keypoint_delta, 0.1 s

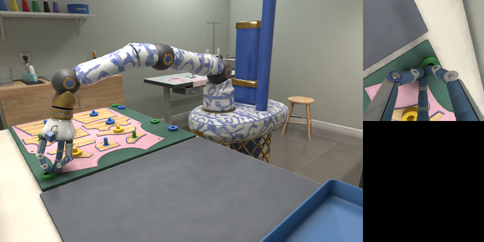R -380 348 646, -22 96 -19, -93 -15 34, 3, tips 0 -8 144, 11 6 147, -8 3 145. Base. Camera 386, -1 32 95, 100 3 0

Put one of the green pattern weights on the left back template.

R504480506496499502504501499t500508495i481490487m514493491 B500500500
